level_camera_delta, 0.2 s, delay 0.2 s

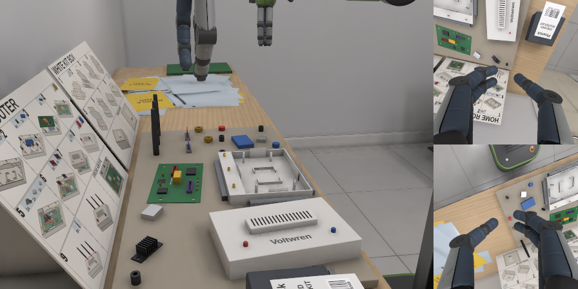R 136 159 1174, 1 99 -14, -15 -14 -98, 26, tips 0 -22 145, 12 21 147, -12 21 147. L -25 93 502, -5 100 5, 21 6 -97, 28, tips 0 23 146, 12 -22 147, -12 -22 147. Base. Camera 435, -1 38 93, 100 1 0

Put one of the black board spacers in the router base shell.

R490495467497482503486t500503500i500497500m500497500 L528514480494509495484t500496500i500504500m500504500 B500500500
